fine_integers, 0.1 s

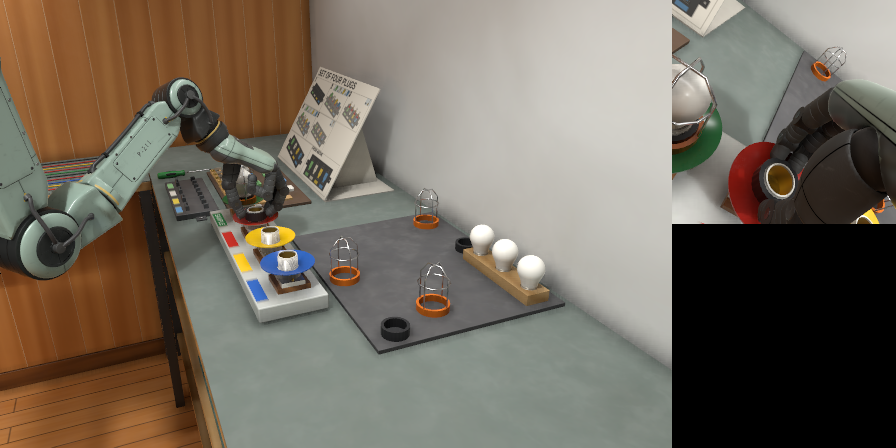R 435 327 89, 0 1 -100, 99 16 0, 37, tips 19 28 148, 31 85 150, 8 84 150, -13 51 67. Base. Camera 419 -762 512, 15 91 -39, 98 -17 -3
43489,32711,8925,-20374,-23835,-113,3661,1919,2840,14849,3054,8451,15002,831,8371,14983,-1341,5142,6712,0,0,0

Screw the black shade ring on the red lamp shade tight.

43503,32799,8916,-24076,-20185,-13,2161,2119,3740,14749,3054,8051,14902,831,7971,14883,-1339,5156,6678,-2,-2,-1
